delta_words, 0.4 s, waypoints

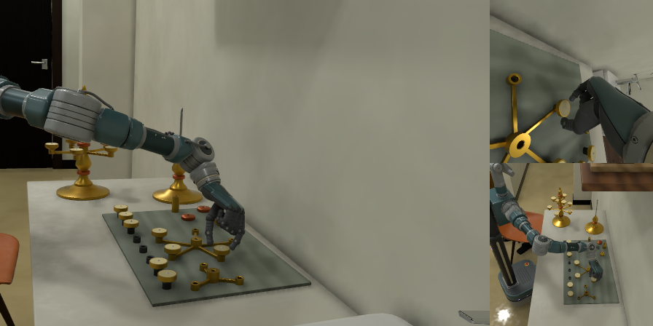R -21 440 1173, -11 93 -35, 95 0 -31, 27, tips 15 16 124, 15 72 125, 6 45 63, -10 42 56, -22 42 51. Base. Camera 495, 1 20 98, 100 -7 0

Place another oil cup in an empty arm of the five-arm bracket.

R left 40 up 40 near 30 cw 11 open 14t500492500i500513500m500499509r500498506l501498506 B500500500
